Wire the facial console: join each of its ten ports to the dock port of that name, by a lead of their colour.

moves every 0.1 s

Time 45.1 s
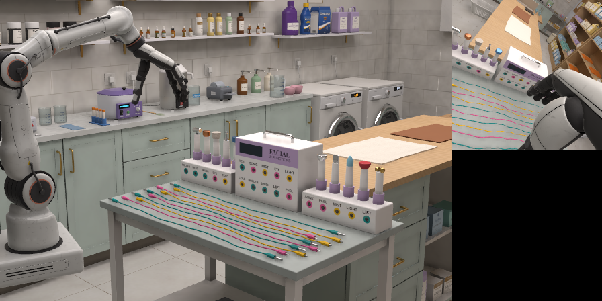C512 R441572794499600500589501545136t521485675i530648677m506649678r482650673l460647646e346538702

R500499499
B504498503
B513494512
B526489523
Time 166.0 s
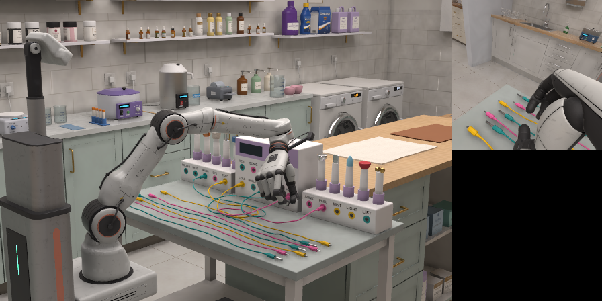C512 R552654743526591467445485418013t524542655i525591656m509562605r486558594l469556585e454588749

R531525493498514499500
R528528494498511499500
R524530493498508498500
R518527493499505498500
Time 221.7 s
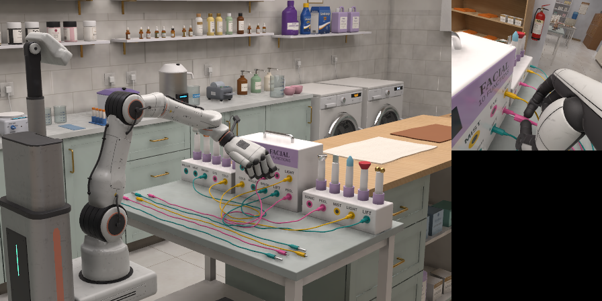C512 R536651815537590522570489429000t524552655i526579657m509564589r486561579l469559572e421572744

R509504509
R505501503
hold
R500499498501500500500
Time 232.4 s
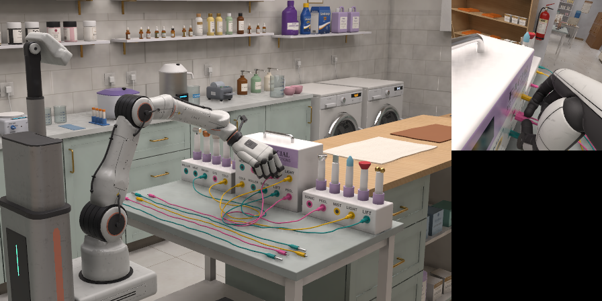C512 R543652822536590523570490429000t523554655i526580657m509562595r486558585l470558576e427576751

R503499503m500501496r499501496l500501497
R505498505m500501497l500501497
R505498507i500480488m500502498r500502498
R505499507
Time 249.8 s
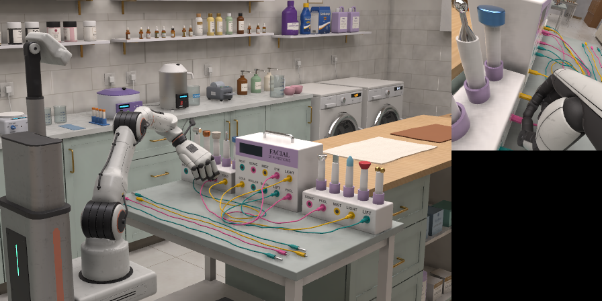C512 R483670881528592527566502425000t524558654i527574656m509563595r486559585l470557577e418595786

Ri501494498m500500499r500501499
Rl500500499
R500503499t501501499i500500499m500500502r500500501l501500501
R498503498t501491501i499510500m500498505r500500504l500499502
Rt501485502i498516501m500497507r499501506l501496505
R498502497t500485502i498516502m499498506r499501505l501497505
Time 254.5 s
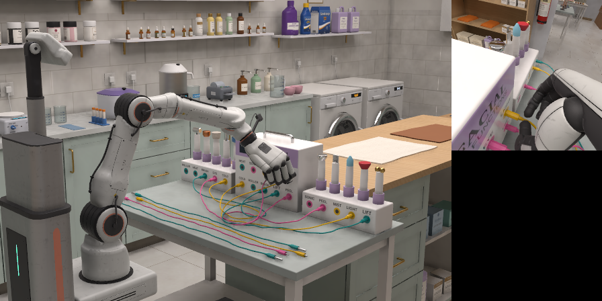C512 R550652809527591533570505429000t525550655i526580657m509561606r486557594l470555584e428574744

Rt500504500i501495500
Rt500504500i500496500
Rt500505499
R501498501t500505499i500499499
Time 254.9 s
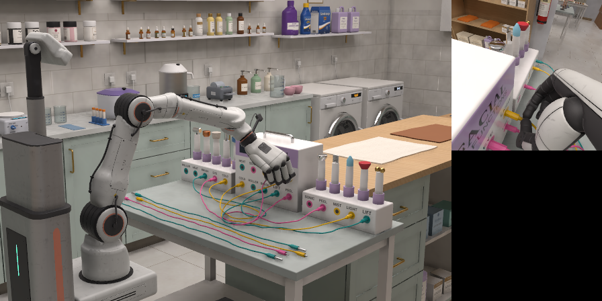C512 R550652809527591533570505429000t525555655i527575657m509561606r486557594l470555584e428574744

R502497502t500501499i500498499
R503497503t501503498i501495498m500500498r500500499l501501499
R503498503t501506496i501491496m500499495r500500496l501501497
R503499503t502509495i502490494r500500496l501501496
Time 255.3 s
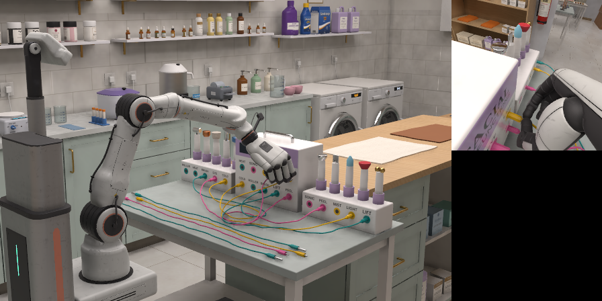C512 R551651810527591533570505429000t524556654i526575657m509561603r486557592l470556583e429574745

R503500504t501507497i501492495m500500495r500500496l501501496
R504499506t501503499i501495498m500500495r500500496l501501497
R505499507t500502500i500496499r500501496l500501497
Rm500501497
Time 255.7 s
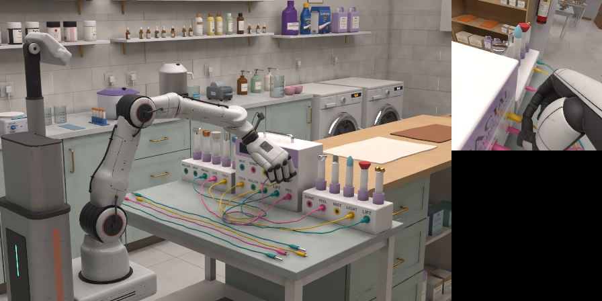C512 R552651810527590533570505429000t524557654i527574657m510561597r486557587l470557578e429575745

R503502506i501496498m499501499r500501499
hold
Rt501504498i501496498r500501499
hold
R499503499t501500499i500500499m500500502r500500501l501499502
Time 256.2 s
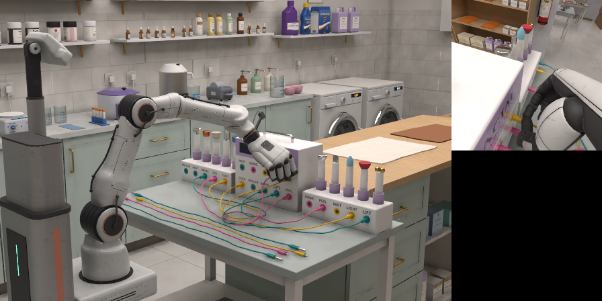C512 R553651812527590533570505429000t525557654i527573656m509562596r486559585l470557577e430575746

R498503498t500493500i499509500m500500503r500500503l500499502
Rt500489502i498514501m500500503l500499502
Rt500490502i498515502m500500503r500500503l500500502
Rm500500503r500500503l500500502
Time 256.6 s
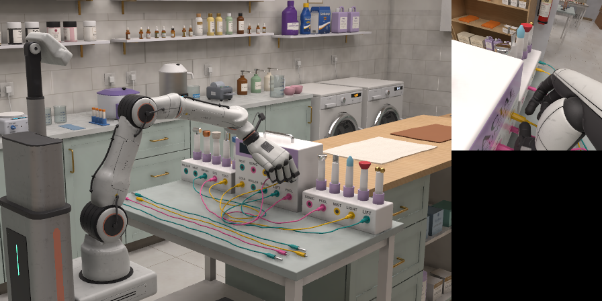C512 R553652811527590533570505429006t525547655i525586656m509562600r486558588l469556580e430575746

Ri499502500m500500503l500500502
R498499497m500500503r499500503l500500502
R496500496t500507500i500497500m500500504r500499504l501499504
R496501496i501495500r500499503l501499503
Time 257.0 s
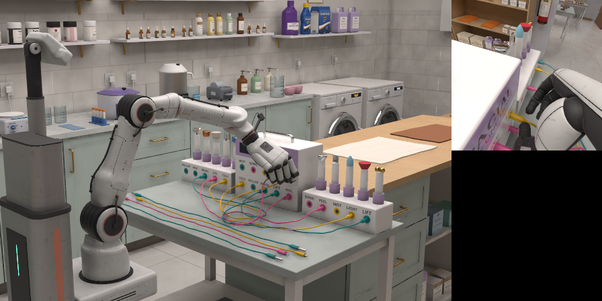C512 R552652810527590533570505429005t525548655i525588657m509561605r486558593l469555584e429575745

R496501497t500505500i501495500
R498500498t500502500i501495500
Ri500495500
Rt499502500i500495500
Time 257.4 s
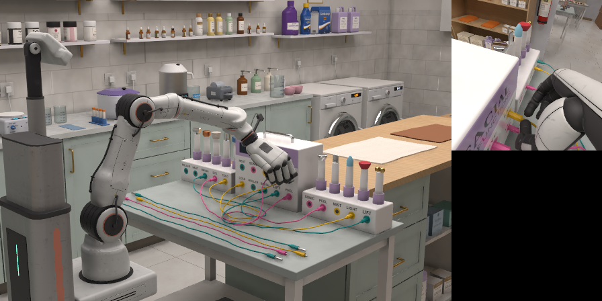C512 R551652810527590533570505429000t525552655i526581657m509562605r486557594l470555585e429574745

Rt499503500i500495500
Rt500504500i501495500
Rt500504500i500494500
R501498501t500505499i500496499
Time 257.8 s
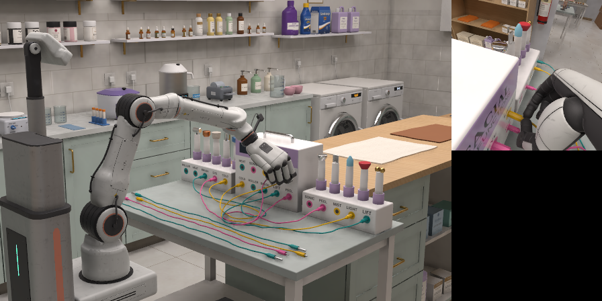C512 R551652810527591533570505429000t524556656i526576658m509562605r486557594l470555585e429574745

R503497503t500501498i500498498
R504497505t501504497i501496497m500500497r500500497l500501497
R505497506t502506496i502492495m500499495r500500496l501501496
R505498507t502508496i502491495r500500496
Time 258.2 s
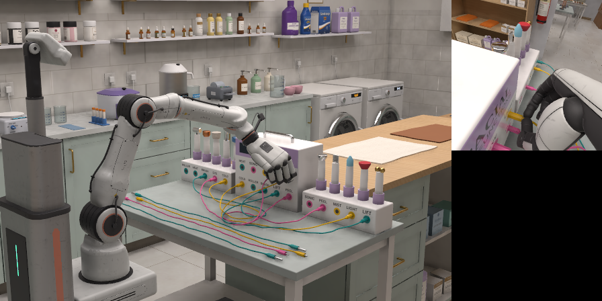C512 R552652810527591533569505428000t524556654i526577656m509561602r486557591l470556581e430575745

Rm500500495r500500496l501501496
Rm500500495r500500496
Rm500500496r500500496l501501497
R504498506t501506497i501493497l500500498
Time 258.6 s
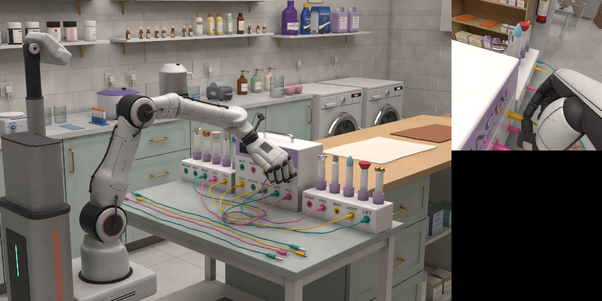C512 R552652810527591533569505428000t524556654i526577656m509561597r486557586l470557578e430575745

R501498502t500502499i500498499m500500501r500500501l500500501
R497498498t500499500i500501500m500500502r500500502
R496498497t500498500m500500502r500500502
R496498496t500497500i500502500
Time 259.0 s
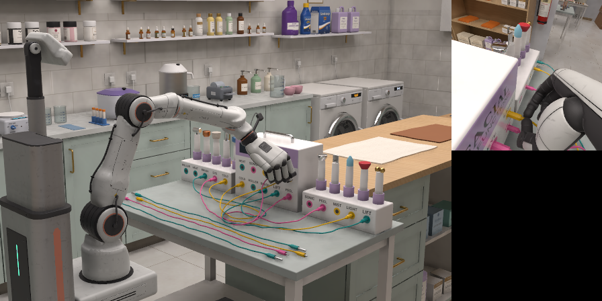C512 R551652810527590533570505429000t524555654i526578657m509561598r486557588l470557579e428574744

R494491494t500494500i499506500m500500503r500500502l500499502
R492483490t500489500i498511500r500500503
R491479483500504500500t500490500i498511500m500500503l500500502
R492482475499510500500i499507500m499500503r499500503l500500502
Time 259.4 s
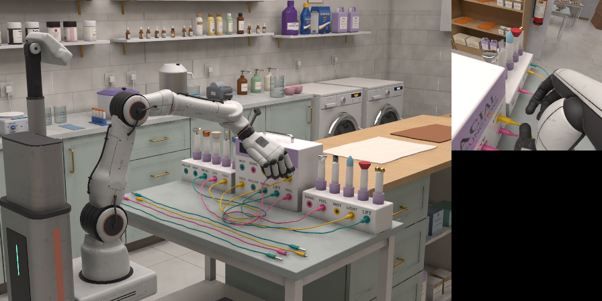C512 R548645804529590532567505426010t524544654i525589657m509561601r486557591l469556581e424572741

R495491471498514500500m499500503r499500503l500500502
R499501470498517501500m500501503l500500502
R501508470498519501500l501500502
R502509470498520500500r500500501
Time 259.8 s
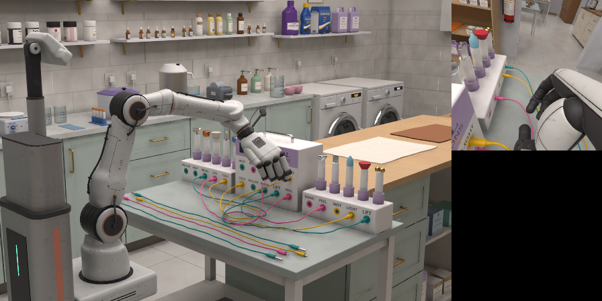C512 R547646791535591521546503411012t524543654i524591657m509562605r486557593l469556584e424572741

R502509470498519500500l501499501
R502509470498519500500
R503510470498519500500
R503509470498519500500
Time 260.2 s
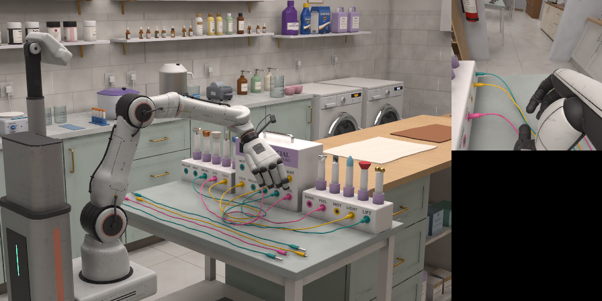C512 R549650778540591509520501402012t524543654i524591657m509562605r486557594l470555584e429574743

R502509469498520501500
R502509470497519501500
R503510470497519500500
R503510470498519500500
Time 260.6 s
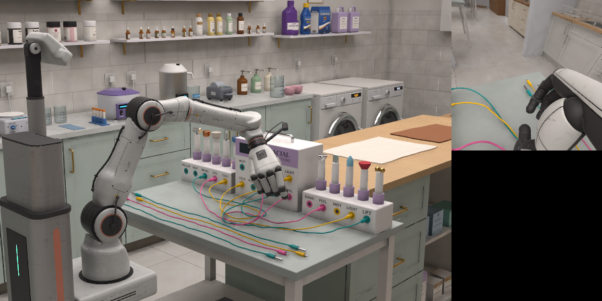C512 R550653766540592497496498400012t524543654i524591657m509562605r486557594l470555584e436577745

R503509470498519500500
R503509470498519500500
R502509470498519500500
R502509470498519500500
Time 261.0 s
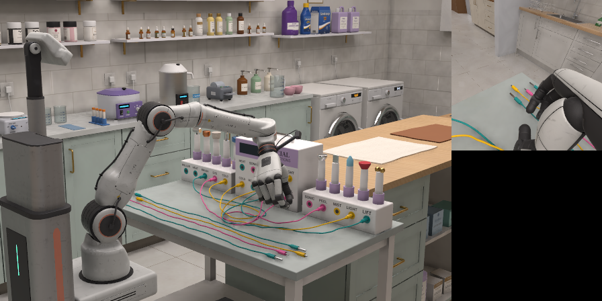C512 R551657752537591484468496405012t524543654i524591657m509562605r486557594l470555584e444581746

R503508470498519500500
R503509470498519501500
R503510470498518500500
R504513471498517500500
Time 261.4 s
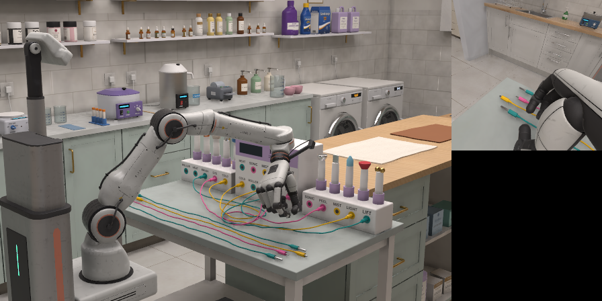C512 R552661739530591472443494418012t524543654i524591657m509562605r486557594l470555584e454587746

R505517473498515500500
R507522476498512500500
R506521483499506500500
R504516490500502500500
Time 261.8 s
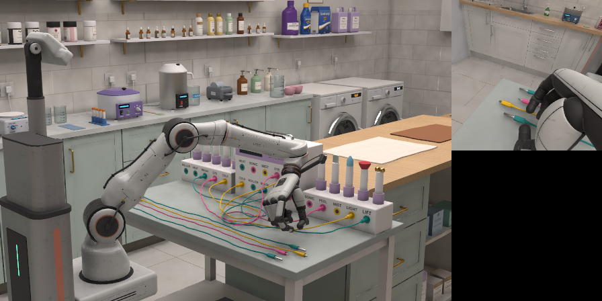C512 R554671728524591465429492430012t524543654i524591657m509562605r486557594l470555584e463594745

R502508496
hold
hold
hold
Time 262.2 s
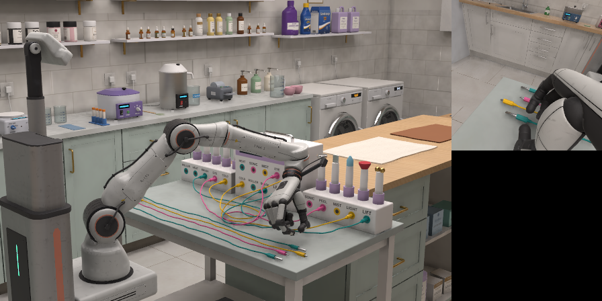C512 R555672728524591465429492430012t524543654i524591657m509562605r486557594l470555584e464595744

R495503496i500499500
R491508492t501502500i501497499r500500499
R490511490i500498500r501500500
R491513491i500499500r500500499
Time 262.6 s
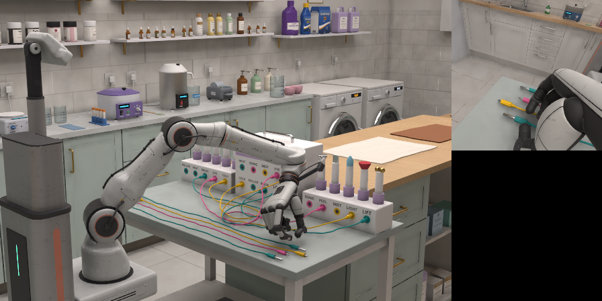C512 R552676725525590465429492430010t524544654i525589656m509562605r486557594l470555584e462593743

R494512494t500504499i500496499m500500498r500501497l500501498
R496511498t500503500i501495500m500500501r499500500l500500501
R498508500t500503500r500500501l500500501
R499505500t500502501i500496501
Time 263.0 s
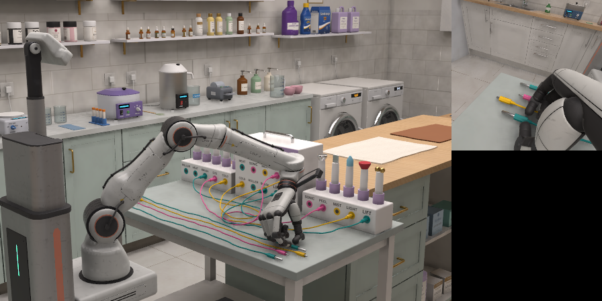C512 R551681724525590465429492430004t525548654i526585657m509562605r486557594l469555585e462593743

Rt500503500i500495500
Rt500503500i501495500
Rt500504500i501495500
Ri501495500
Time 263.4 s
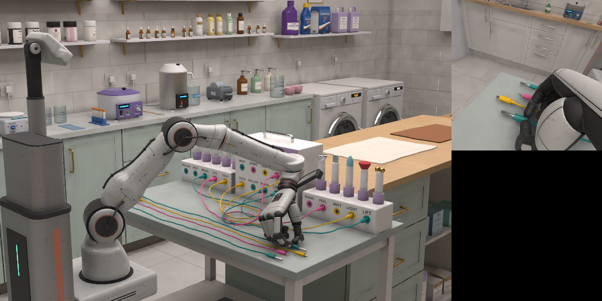C512 R551681724524590465429492430000t525551654i526580657m509562606r486557594l469555585e462593743

Rt500503500i500495500
Rt500501499i500497498m500500499l501500499
Rt501505497i501495496m500500496r500500496l501501497
Rt501509495i502492494m500499495l501501496
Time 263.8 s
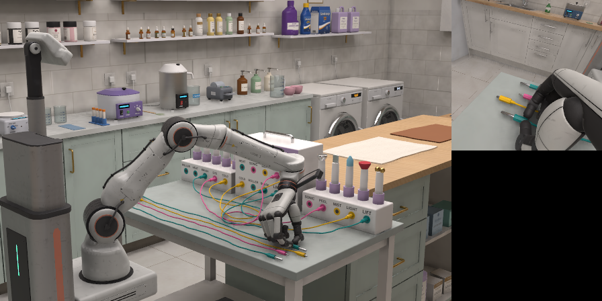C512 R551681724524591465429492430000t524551655i526578657m509562604r486557593l470556583e462593743

Rm500500495r500500496l501501496
Rt501510496i501491496m500500495r500500496l501501496
R499495500m500500495r500500496
R498489500m500500496r500501496l500501497
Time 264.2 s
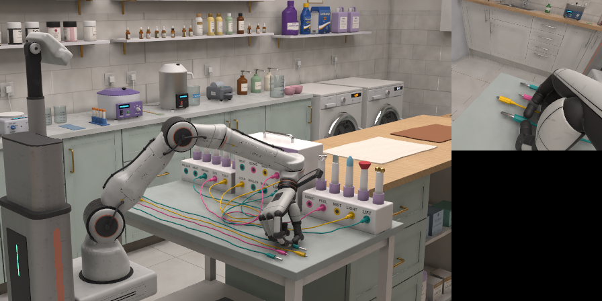C512 R551680724525590465429492430000t524551655i526578657m509561596r486557586l470557578e462593743

R496479502i502491495m500500496r500501496l500501497
R495471504500498500500m500500496r500501496l500501497
R492464506500493500500m500500496r499501496l500501497
R488462509501487500500
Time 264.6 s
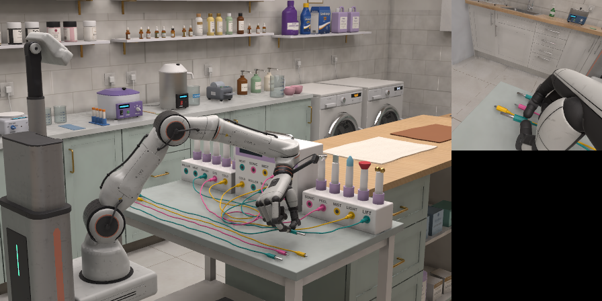C512 R548667726527591468435493425000t524551655i526578658m510562591r486558581l469559574e456588742

R485463512501483500500m500502498r499502498l500501498
R484464513501482500500
R484467514501482500500
R484470515502482500500m500501499r500502499
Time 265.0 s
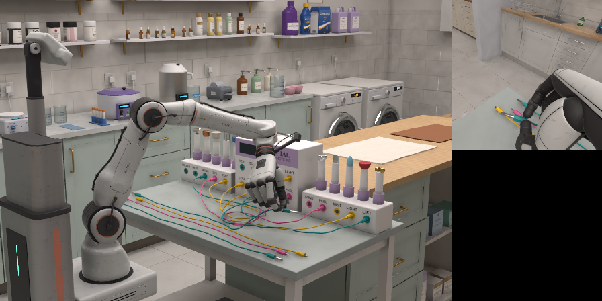C512 R543653733535591478458495409000t524551655i526578658m509563590r486560580l469560572e439577739

R484474517502482500500
R484477521502481500500
R483483528501481500500
R483489534502482500500
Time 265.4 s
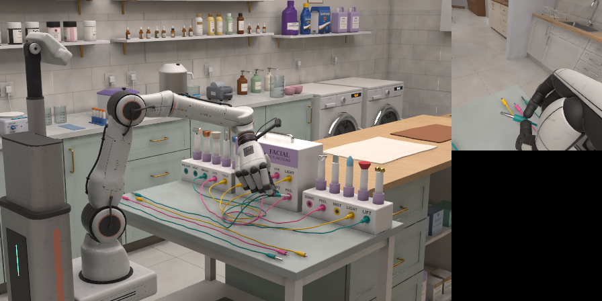C512 R536644744539592491485497401000t524551655i526578658m509564589r486561579l469560572e423571734

R482497540502482500500
R483505544502483500500
R483511548502484500500
R484513549502485500500
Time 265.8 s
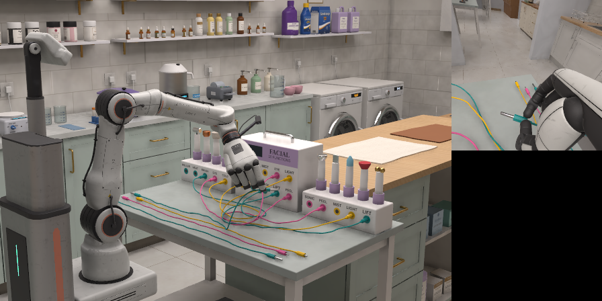C512 R530646762540592502508499400000t524551655i526578658m509564589r486561579l469560572e415569733

R484513548502485500500
R484514547502485501500
R484514548503485501500
R485514548503485500500
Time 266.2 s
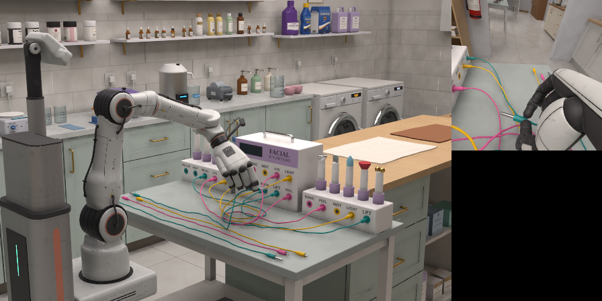C512 R522653786538592513532501405000t524551655i526578658m509564589r486561579l469560572e414569734

R485514548503485500500
R485514548503485501500
R485513548503484501500
R485513548502484500500
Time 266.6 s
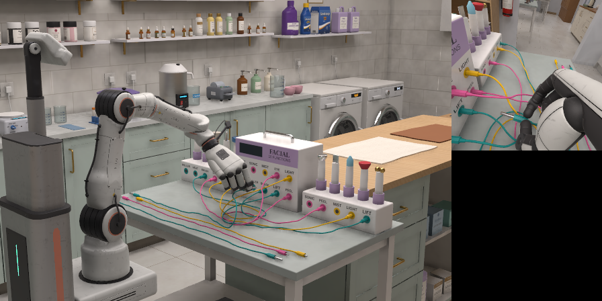C512 R515659808533591523553503415000t524551655i526578658m509564589r486561579l469560572e414570738

R485514548502485500500
R486514547503486500500
R492514545503487501500
R502513538502491501500
